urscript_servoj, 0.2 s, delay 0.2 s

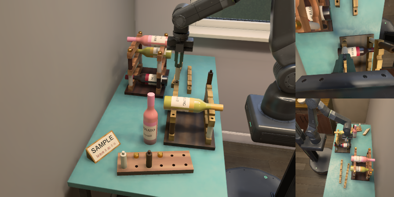R joints 3 29 91 0 60 -95, 508 -86 241, 0 0 -100, -100 -4 0, 9. Torso joints 485. Base. Camera 452 985 757, 15 -82 -55, -98 -19 1
servoj([0.0449, 0.4996, 1.5921, -0.0028, 1.0480, -1.6545])
rq_move(235)
set_torso([0.485])
set_base([0.000, 0.000, 0.0000])

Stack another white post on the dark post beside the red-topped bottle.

servoj([0.0450, 0.5329, 1.6193, -0.0030, 0.9856, -1.6542])
rq_move(255)
